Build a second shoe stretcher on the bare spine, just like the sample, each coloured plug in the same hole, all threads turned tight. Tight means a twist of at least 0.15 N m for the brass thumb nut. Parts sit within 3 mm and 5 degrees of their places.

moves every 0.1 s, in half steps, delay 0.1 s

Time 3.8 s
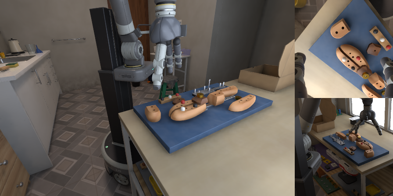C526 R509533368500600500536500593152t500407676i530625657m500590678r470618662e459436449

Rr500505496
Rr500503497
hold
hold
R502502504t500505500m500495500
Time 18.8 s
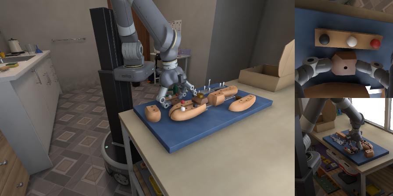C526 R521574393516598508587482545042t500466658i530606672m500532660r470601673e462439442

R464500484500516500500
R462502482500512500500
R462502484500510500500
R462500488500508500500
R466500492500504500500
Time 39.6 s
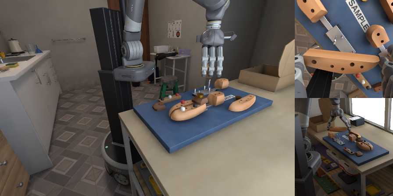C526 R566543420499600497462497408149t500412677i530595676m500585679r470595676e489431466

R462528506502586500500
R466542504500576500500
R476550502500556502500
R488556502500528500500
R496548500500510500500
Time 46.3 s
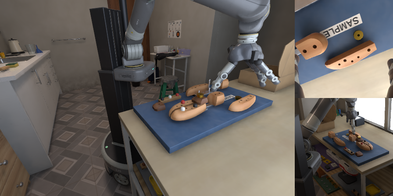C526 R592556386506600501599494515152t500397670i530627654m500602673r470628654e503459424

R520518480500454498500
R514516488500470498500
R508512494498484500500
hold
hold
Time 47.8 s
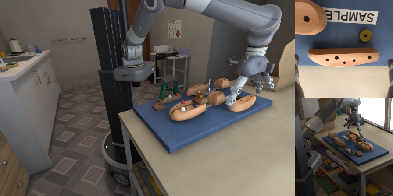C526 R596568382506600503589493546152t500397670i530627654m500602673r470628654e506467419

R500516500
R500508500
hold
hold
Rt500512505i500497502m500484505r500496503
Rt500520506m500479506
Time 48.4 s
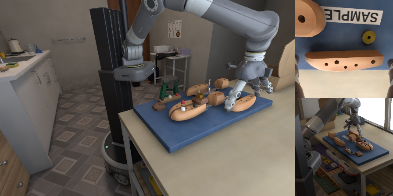C526 R596570382506600503589493546152t500399671i530626655m500599674r470627655e507467419

Rt500514507i500497502m500484507r500497503
Rt500507502i500502498m500495501r500502498
Rt500506503m500491503r500503497
Rt500512503i500501499m500480504r500499501
Rt500519505i500497503m500470506r500495504
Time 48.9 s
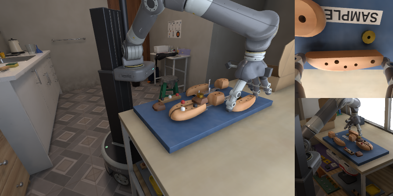C526 R596570382506600503589493546152t500410675i530620661m500587678r470621660e507467419

Ri500493505m500470506r500493506
Ri500493505r500492506
Ri500493505r500492506
Ri500492505r500493505
R500492500i500492505r500494504
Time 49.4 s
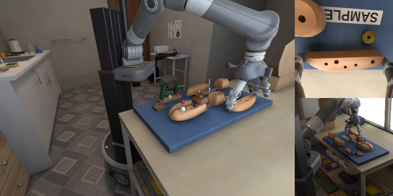C526 R596570382506600503589494546151t500411675i530609669m500585678r470610669e507467419

R500482500r500498502
R498466504i500494503r500498501
R490452508
R474444522500502500500i500496502r500500499e466462518
R458442538t500519506i500496502
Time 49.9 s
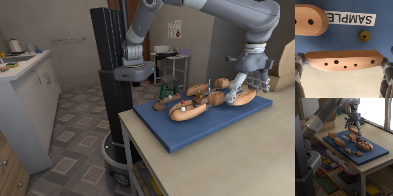C526 R593560385506600503589493545151t500410675i530600674m500585678r470602674e502461422

R442454552500502500500
R432470562502504500500
R428484566502504502500i500497501
R428496566500504502500
R432508564
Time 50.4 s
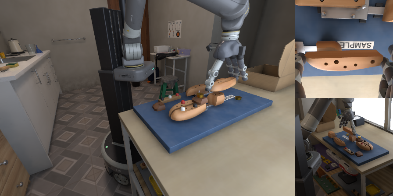C526 R573553403507600501590493542151t500410676i530595676m500585678r470602674e487444436

R436514558502504502500
R450520544
R466524530502502500500
R482522516e490500500
R494518506
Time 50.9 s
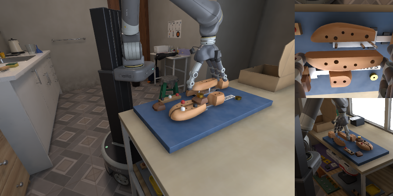C526 R562558412507600502591493540151t500410676i530595676m500585678r470602674e480438444

R498510502
hold
hold
hold
hold
R500502502
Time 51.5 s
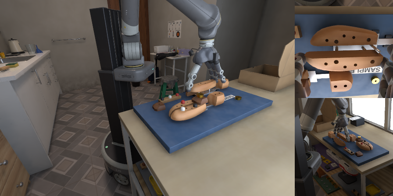C526 R562559412506600502591493540151t500410676i530595676m500585678r470602674e480439443

R498504504
R498506504
R498506502
R498508502
R500508502
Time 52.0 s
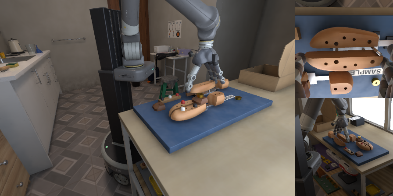C526 R562561413506600502591493540151t500410676i530595676m500585678r470602674e480439443

R500508500
R500510500
R500510500
R500510500498500500500
R500510500
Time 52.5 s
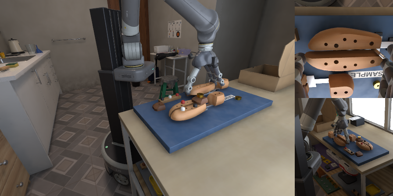C526 R562564413506600502591493540151t500410676i530595676m500585678r470602674e481440442

R500510500
R500510500
R500510500
R500510500
R500510500
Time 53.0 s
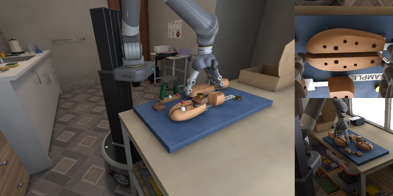C526 R562567413506600502591494540151t500410676i530595676m500585678r470602674e482441440

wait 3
Rt500509503m500486504r500503498
R500498500t500501500m500500501r500501500
Rt500498500m500501500
R500496500t500497500m500502500
R500488500m500501500
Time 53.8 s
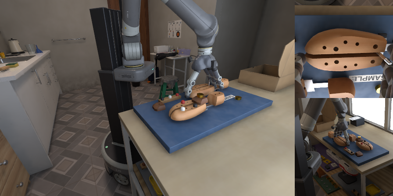C526 R562567413506600502591494540152t500408675i530595676m500587678r470602674e482441440

R500480500i500502499m500502500
R500474500i500513493r500510493
R500472500i500517491m500501500r500516489
R500472500i500516490m500501500r500516489
R500478500i500516489r500511491
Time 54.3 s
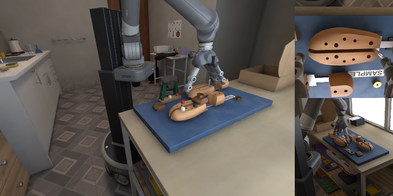C526 R562561413507600501591493540152t500407675i530609669m500590678r470614666e480438444

R500488500i500513490r500506494
hold
Ri500505496r500509492
hold
Rt500505500m500495500r500507494
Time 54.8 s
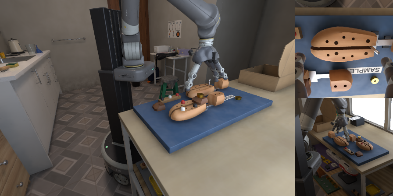C526 R562559413506600502591494540152t500407675i530624658m500591678r470619662e480438445

R500490500t500513500m500487500
R498480500m500488500
R492470496500494500500t500511500m500489500
R482468492500486502500t500508500m500488500
R462476482500472502500t500507500m500488500e472494506
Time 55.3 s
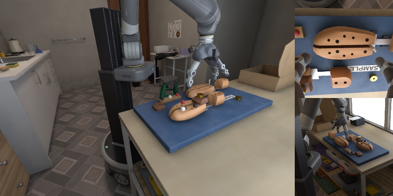C526 R560553412506600502589494545127t500422676i530625657m500573678r470625657e478436449

R444490474500458502500t500506500m500488500
R430504468500450502500t500507500m500488500
R426512466500444502500t500507500m500488500
R422516466498442504500t500508500m500488500
R422520466498442504500t500509499m500488499
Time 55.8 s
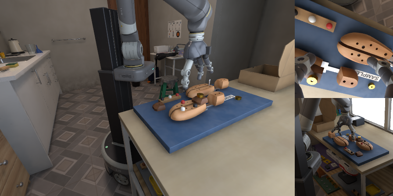C526 R541554403503600503557496582099t500432676i530625657m500555678r470625657e467435449

R424522468498442502500t500509499m500488494
R424524466498444502500t500510500m500488489
R422526466498444502500t500510500m500494492e454514486
R426526466498444502500t500510500m500496492e452516484
R428526468496448502500t500510499m500497494e456514488
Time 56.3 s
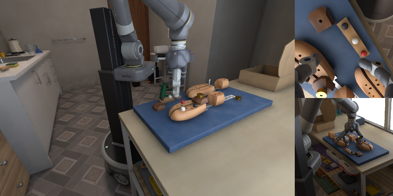C526 R522560394501600502510498600072t500444676i530625657m500540668r470625657e455438445

R434526472496450502500t500512492
R444524476498458500500t500512488
R456520480498468500500t500509491m500498499
R470514488498480502500t500505501i500498502m500493498r500498502
R484510494500490502500t500500499i500500499m500501500r500500499
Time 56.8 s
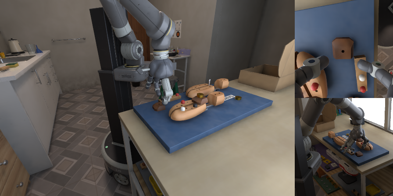C526 R506566387500600500468500595050t500460666i530624657m500534662r470625657e445442443

R492506496500496500500t500501496m500501501
Rt500502498i500499501m500497499r500499501
R500498502t500498499i500503497m500502501r500503497
Rt500499497i500504497m500502500r500504497
R500502500i500504496r500504496
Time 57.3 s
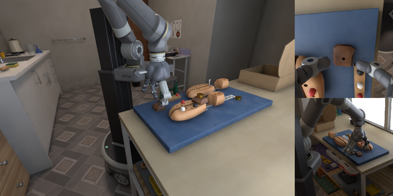C526 R505567387500600500467500594050t500461664i530622660m500535663r470622660e444442442

R500508500
R502516502i500502498r500502498
R502524502
R500528500
R500526500
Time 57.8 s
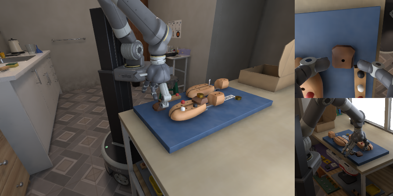C526 R505572387500600500467500594052t500461661i530625656m500536663r470625657e445444439

R500520500
R500510500
hold
hold
Rt500505497m500496497
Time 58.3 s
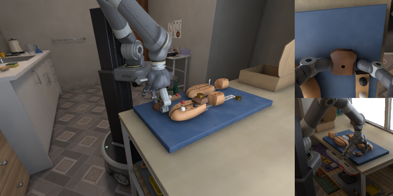C526 R505575387500600500467500594052t500461661i530625656m500536663r470625657e445445437

Rt500512497m500488497
Rt500502499i500498502m500497499r500498501
Rt500501500i500494505m500498500r500494505
Ri500493506r500493506
Rt500503498i500492506m500496497
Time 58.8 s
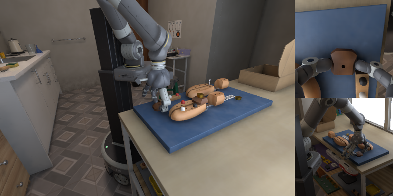C526 R505575387500600500467500594043t500465659i530619661m500532661r470619661e445445437

Ri500492506r500493505
Rt500505498i500493505m500494498r500492506
Ri500494504r500493505
Rt500505499i500495504m500494499r500494504
R500490500t500506498i500494504m500493498r500494504
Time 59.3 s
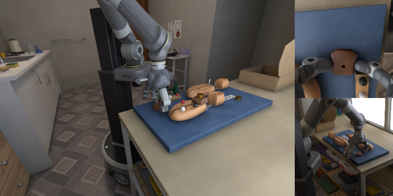C526 R505575387500600500467500594041t500466658i530610668m500531660r470610668e445445437

R504480502i500493504m500492498r500493504
R516468508t500506498i500495503m500491497r500493504
R530462516500498500500t500507498i500494503m500490497r500493504
R552460528i500493504r500493504
R574460538500496500500
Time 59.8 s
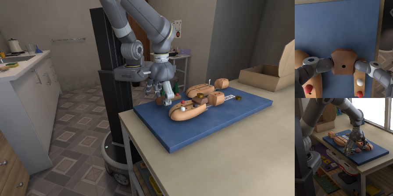C526 R514565392500600500466500594041t500467658i530600674m500531660r470599674e448441442

R586462544500494500500i500494503m500490496r500495502
R592466548502494500500
R594470550502496500500
R594476550502496498500e538502486
R594478550502494498500e540506482
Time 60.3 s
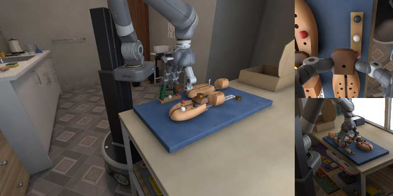C526 R537557404500600500462500592041t500467659i530596676m500531660r470595676e460439443

R594480550502494498500e546506480
R598482550500494498500e552508480
R596486550500494498500e556512478
R590490546e556516478
R584494542500496498500
